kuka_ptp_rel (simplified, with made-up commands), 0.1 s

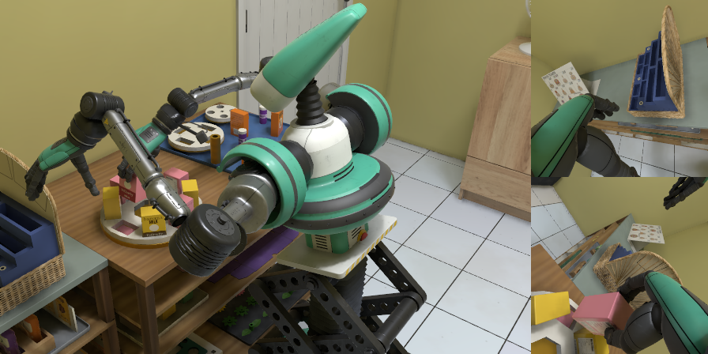R joints 111 9 -88 96 78 -46 -7, 475 215 958, 41 13 -90, -7 99 11, 38, tips 15 20 124, 23 73 125, 6 73 125, -10 42 56, -22 42 51. L joints 81 117 -35 121 91 -89 45, 359 491 1087, -1 0 -100, -81 -59 1, 96, tips 15 12 123, 21 -106 124, 4 -106 125, -13 -107 122, -28 -104 102. Torso joints 164. Base. Camera -585 1079 1753, 51 -69 -52, -80 -60 2

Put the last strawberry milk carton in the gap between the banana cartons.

R: PTP_REL {A1 -1.54, A2 -1.05, A3 -1.32, A4 -1.39, A5 -1.63, A6 1.65, A7 0.00}
R: GRIP(23.5)
L: PTP_REL {A1 0.08, A2 0.09, A3 -0.03, A4 0.02, A5 0.07, A6 0.02, A7 -0.05}
